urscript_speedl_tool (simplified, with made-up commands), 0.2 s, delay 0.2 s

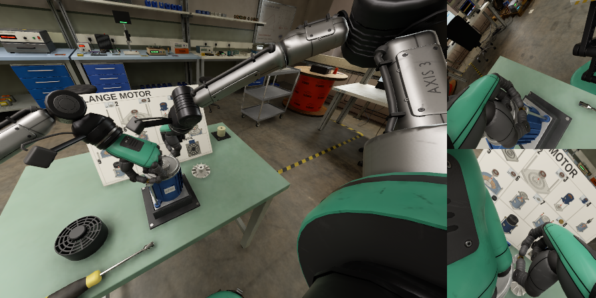R -140 330 371, 1 100 -1, -60 1 80, 0, tips 18 35 106, 20 55 108, 7 44 63, -10 41 57, -22 41 52. L -167 329 248, 0 100 1, -100 0 -6, 0, tips 17 -35 106, 19 -55 108, 7 -45 63, -10 -42 56, -22 -42 51. Base. Head -33 32. Camera 492, 5 63 78, 100 -8 0

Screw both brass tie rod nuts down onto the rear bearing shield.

right: speedl(in_tool([0.004, 0.002, 0.000, -0.01, -0.01, -0.40]), a=5)
right: rq_move(246)
right: set_thumb([-0.001, -0.012, 0.005])
right: set_index([0.000, 0.011, 0.001])
right: set_middle([0.000, 0.000, 0.000])
right: set_ring([0.000, 0.000, 0.000])
right: set_little([0.000, 0.000, 0.000])
left: speedl(in_tool([0.000, 0.005, -0.002, 0.01, 0.01, -0.45]), a=5)
left: rq_move(245)
left: set_thumb([-0.001, 0.006, 0.000])
left: set_index([-0.005, -0.011, 0.001])
left: set_middle([0.000, 0.000, 0.000])
left: set_ring([0.000, 0.000, 0.000])
left: set_little([0.000, 0.000, 0.000])
set_base([0.000, 0.000, 0.00])
set_head([0.00, 0.00])
